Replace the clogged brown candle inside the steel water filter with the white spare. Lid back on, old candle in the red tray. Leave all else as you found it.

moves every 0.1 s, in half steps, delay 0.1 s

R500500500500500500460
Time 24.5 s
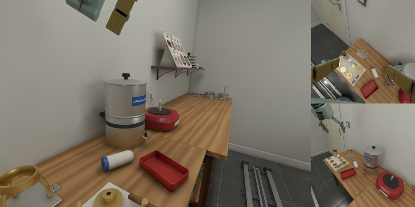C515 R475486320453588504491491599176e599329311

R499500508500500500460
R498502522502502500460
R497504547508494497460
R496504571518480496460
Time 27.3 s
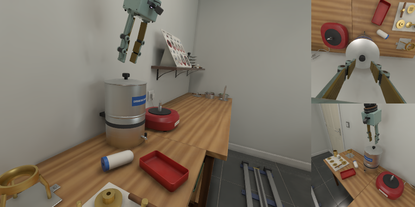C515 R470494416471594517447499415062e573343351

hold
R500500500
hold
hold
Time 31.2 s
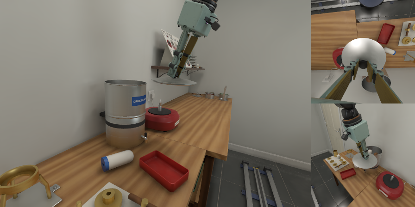C515 R525509408473593523435500424032e597333346

R520606496
R506614501
R504614502
R502610500500502500500
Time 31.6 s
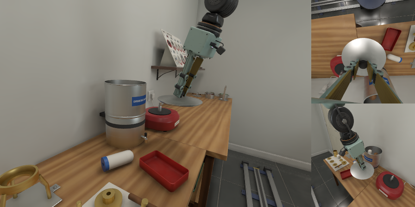C515 R529529407475594523434500425032e585341357

R500610500
R502610502
R502608500
R500602500
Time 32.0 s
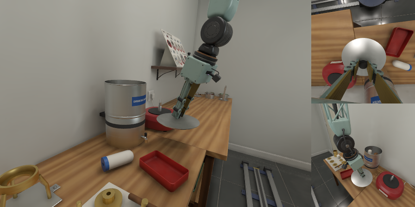C515 R529553407475594523433500426032e565357375

R502596500
R502572500
R502546498
R502518498
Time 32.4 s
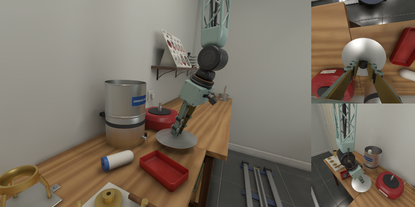C515 R529574407475594523433500426032e549378389

R500506500
hold
hold
R500508500
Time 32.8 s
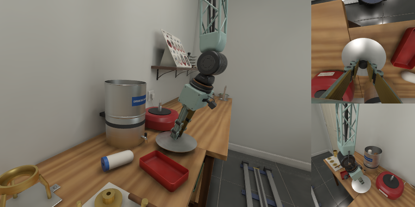C515 R529576407475594523433500426032e548378390

R500516500
R500520500
R500518500
R500516500
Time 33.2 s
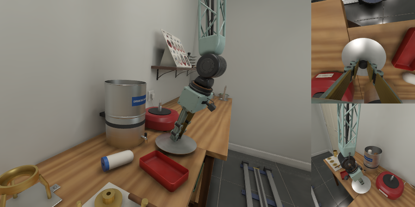C515 R529579407475594523433500426032e546381392

R500516500500500500530
R500508500
hold
hold
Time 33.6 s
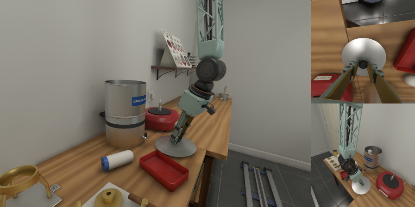C515 R529582407475594523433500426048e544385393

hold
hold
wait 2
R502486498
R504468498500500500492
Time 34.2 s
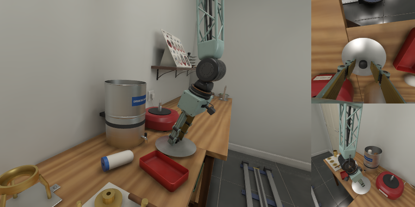C515 R529582407475594523433500426062e545384393

R500440498498504500500
R492418501494512503500
R478404504489532505500
R467406512481552506500
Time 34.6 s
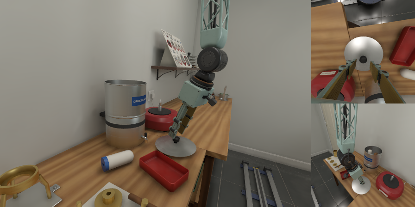C515 R529570407475594523430498429054e552373386

R461414514477566507500
R465420514477570507500
R471434511481560508500
R475448511485548506500
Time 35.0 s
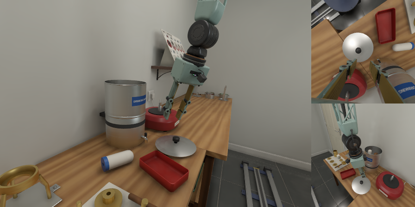C515 R522551409479596519406486467054e564357373

R479452508487546506500
R475448507486548504500
R473440509486556504500
R471434511484564504500
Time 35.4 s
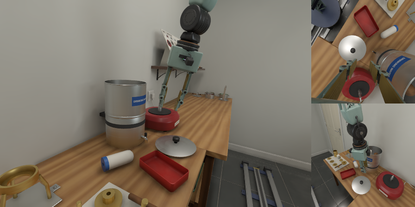C515 R517540411482597515402481505054e570351367

R469432511484568504500
R465432512484570502500
R461436514484572502500
R458440517484574502500
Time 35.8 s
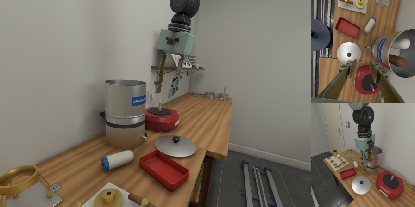C515 R510523414488599511421484559054e576345360

R454446517486574500500
R448454520488576499500
R444460520488576499500
R442466522490576499500
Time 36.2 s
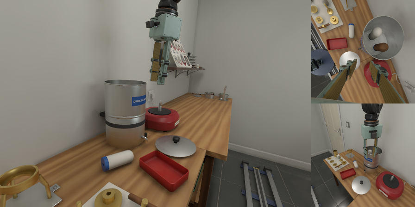C515 R501513417492599507459491591054e574346360

R436472525490578497500
R428480526492576497500
R421486531494570497500
R423494529496552496500
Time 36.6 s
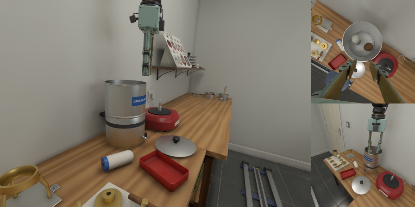C515 R486505424499600501521499598054e563354365

R430502526498530498500
R454514517500512502500
R479520508
R494516503500500504500
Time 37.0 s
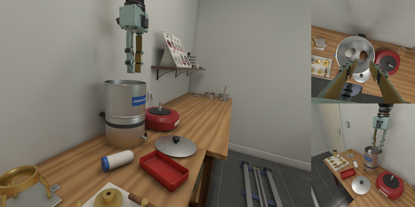C515 R474505428502600499540500592054e556360369

hold
hold
hold
R498502500
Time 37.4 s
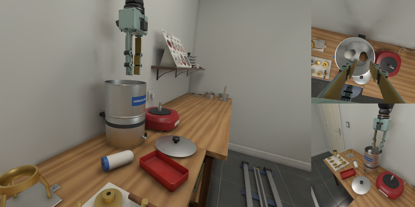C515 R474507428500600500540500591054e555361370

hold
hold
hold
R498510500
R494524503
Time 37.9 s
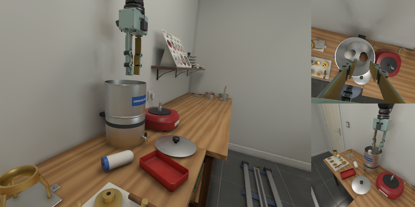C515 R473507428500600500540500592054e555361370

R490544505
R489556505
R492558503
R496548500
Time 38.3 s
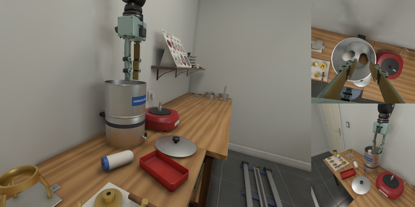C515 R472516429500600499540500592054e551365372

R502532500
R502522500
hold
hold
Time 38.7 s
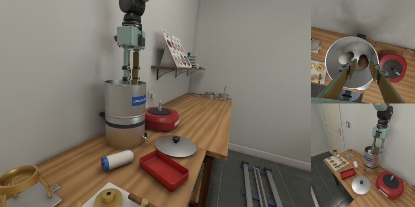C515 R471523429500600499540500592054e548368374

hold
R500500502500500500479
hold
R500502500
hold
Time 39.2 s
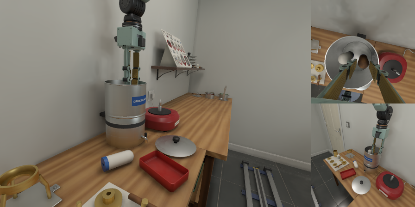C515 R471524429500600500540500592052e548368374

hold
hold
hold
hold
R498500500500478500500
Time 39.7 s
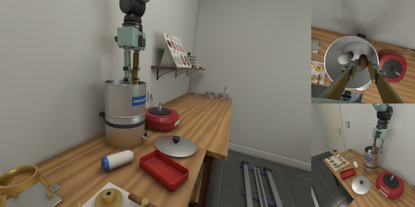C515 R472524429500600500540500592042e548368374

R498500500500454500500
R498500500500434500500
R500500498500422500500
R500500498500414500500
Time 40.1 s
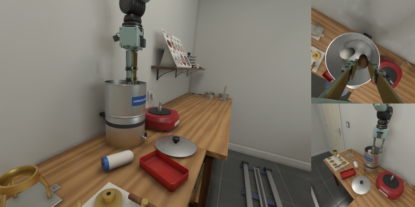C515 R471524429500600500505500600042e548368374

R498500498500414500500
R500500498500416500500
R500500498500416500500
R500500498500416500500
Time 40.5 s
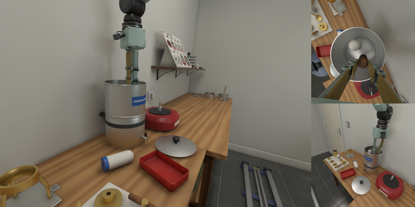C515 R471524430500600500446500584042e548368374

R500500498500414500500
R500500498500414500500
R500500498500416500500
R500500496500416500500
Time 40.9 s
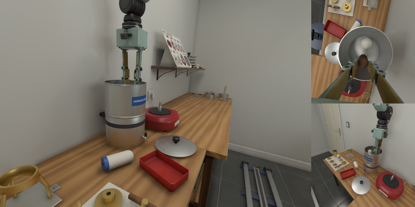C515 R471524430500600500407500536042e548368374

R500500496500416500500
R502500498500414500500
R502500498498414500500
R502500498498416500500
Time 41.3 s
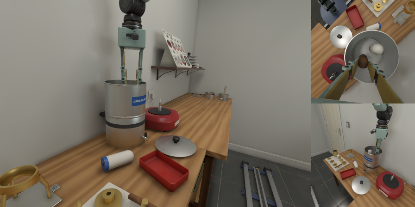C515 R471524430500600501403500474042e548368374

R502500498500416500500
R502500498500416500500
R502500498500416498500
R502500498500416498500
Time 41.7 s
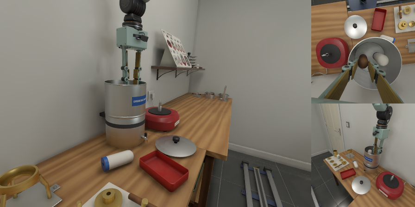C515 R471524429500600500443500418042e548368374

R502500498500416498500
R502500498500414498500
R502500498500416498500
R502500500500416500500
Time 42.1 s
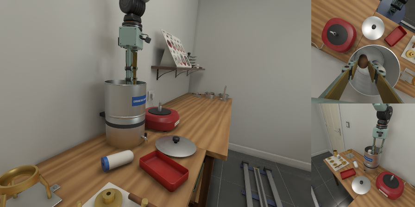C515 R471524429500600500494500400042e548368374

R502500500500416500500
R502500500500414500500
R502500500500414498500
R502500500500416498500
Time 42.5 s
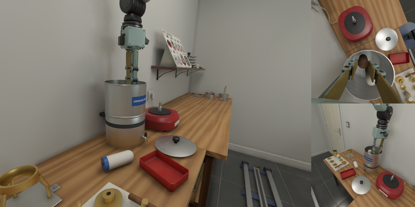C515 R471524429499600500554500416042e548368374

R502500500500416500500
R502500500500418500500
R500500500500418500500
R500500500502416500500
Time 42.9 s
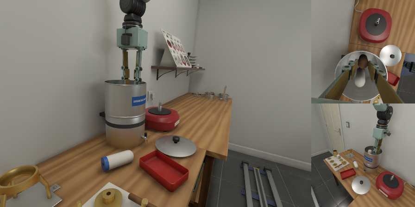C515 R471524429500600500595500470042e548368374

R500500500502416500500
R500500500500416500500
R500500500500416500500
R500500500500420500500
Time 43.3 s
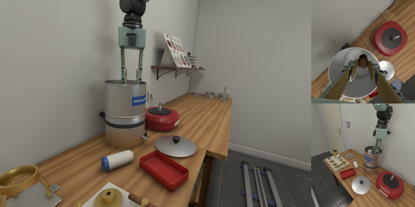C515 R471524429500600500597500525042e548368374

R500500500500430500500
R500500500500446500510
R500500500500468500500
R500502500500494500500
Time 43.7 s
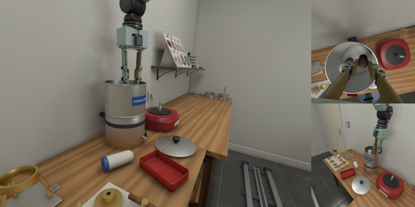C515 R471524429500600500575500566043e548368374

R498502500500522500500
R500500500500546500500
R500500500500566500500
R500500500500578500500
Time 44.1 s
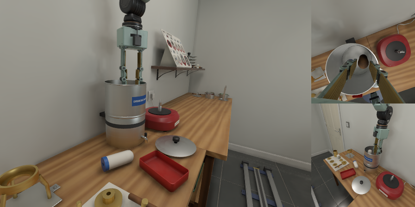C515 R471524429500600500587500549052e548368374

R500500500500582500500
R500500500500580500500
R500500500500582500500
R500500500500582500500
